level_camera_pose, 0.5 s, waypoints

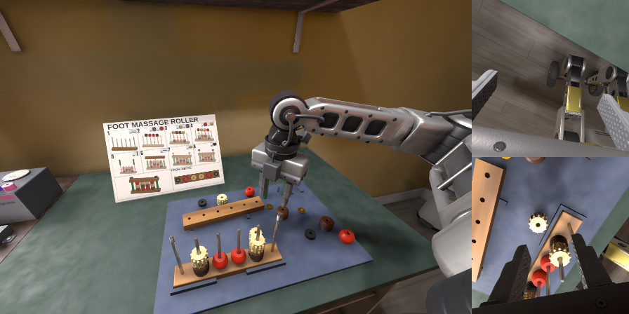R 92 293 311, 0 100 0, 80 0 -60, 46. L -366 201 -6, 0 100 0, 88 0 48, 110. Base. Camera 1217, 0 51 86, 100 0 0
R523573328500600500580500440046 L409550249500600500588500548110 B500500500

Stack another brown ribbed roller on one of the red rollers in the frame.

R539601350500600500580500440046
